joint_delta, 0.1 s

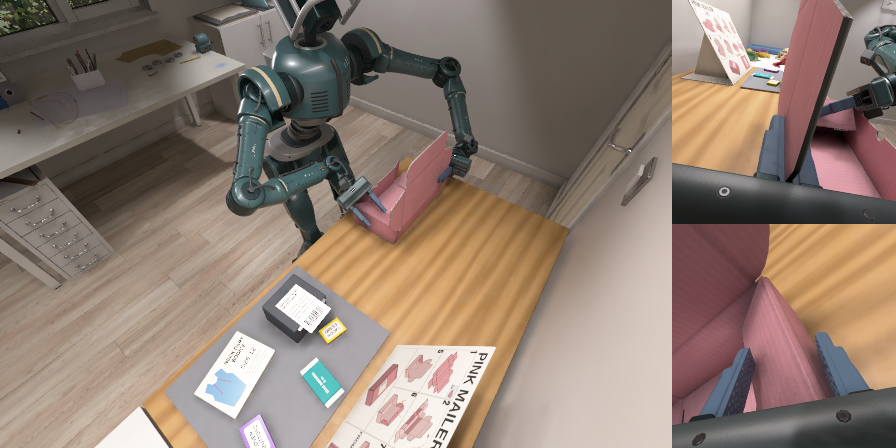R joints 64 46 -104 132 -9 -82 122, 444 -131 880, 88 8 -47, -11 -93 -36, 57. L joints 77 46 -110 80 21 54 46, 511 94 941, 11 -99 1, -99 -11 -8, 2. Torso joints 375. Base. Camera 843 -677 1621, -47 45 -76, 70 72 -1

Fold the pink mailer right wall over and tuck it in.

R500499500499501499500499 L501499499500498497499498 B500500500
